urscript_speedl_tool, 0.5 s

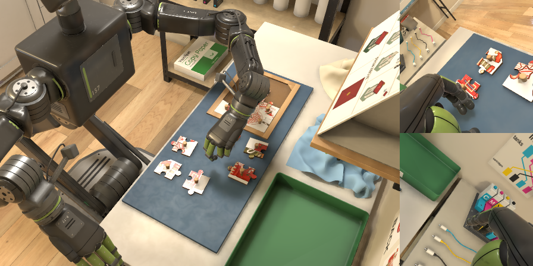R -206 783 344, 0 100 0, 86 0 -50, 96, tips 15 -12 123, 21 106 124, 4 106 125, -13 107 122, -28 104 102. L 57 942 712, 0 100 1, 72 0 70, 26, tips 15 -26 125, 24 -67 125, 7 -68 126, -10 -40 66, -21 -39 59. Base. Camera 1010, 0 77 64, 100 0 0

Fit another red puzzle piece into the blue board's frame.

speedl(in_tool([-0.001, 0.000, 0.000, 0.00, 0.00, 0.00]), a=5) # right
rq_move(0) # right
set_thumb([0.000, 0.000, 0.000]) # right
set_index([0.000, 0.000, 0.000]) # right
set_middle([0.000, 0.000, 0.000]) # right
set_ring([0.000, 0.000, 0.000]) # right
set_little([0.000, 0.000, 0.000]) # right
speedl(in_tool([-0.021, -0.163, 0.027, 0.01, 0.00, 0.64]), a=5) # left
rq_move(185) # left
set_thumb([0.000, 0.000, 0.000]) # left
set_index([0.000, 0.000, 0.000]) # left
set_middle([0.000, 0.000, 0.000]) # left
set_ring([0.000, 0.000, 0.000]) # left
set_little([0.000, 0.000, 0.000]) # left
set_base([0.000, 0.000, 0.000])
